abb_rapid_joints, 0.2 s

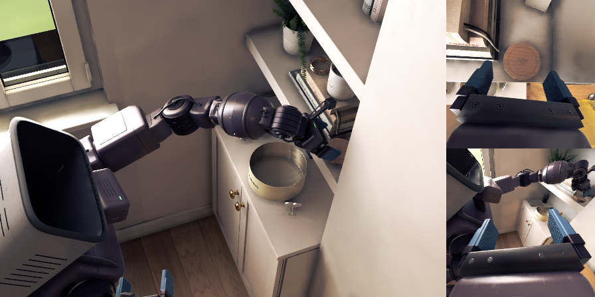R joints 51 80 86 135 -39 69 -4, 374 -299 1226, 37 93 -6, 88 -32 36, 94. L joints 154 35 -68 52 -118 79 43, 964 -30 1169, 74 -8 -67, -11 -99 0, 94. Torso joints 28. Camera 324 -899 2424, 22 59 -78, 94 -35 1
T_ROB_R: MoveAbsJ [50.8,79.7,86.0,135.4,-38.9,69.3,-3.7], vmax, fine, tool0;
T_ROB_R: g_MoveTo 94.0;
T_ROB_L: MoveAbsJ [153.6,35.3,-67.7,52.4,-118.0,78.6,43.3], vmax, fine, tool0;
T_ROB_L: g_MoveTo 94.0;
Set_torso [28.3];

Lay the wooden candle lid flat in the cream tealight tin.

T_ROB_R: MoveAbsJ [50.7,79.6,85.9,135.4,-38.9,69.3,-3.7], vmax, fine, tool0;
T_ROB_L: MoveAbsJ [152.7,33.5,-68.0,48.7,-118.4,76.3,41.9], vmax, fine, tool0;
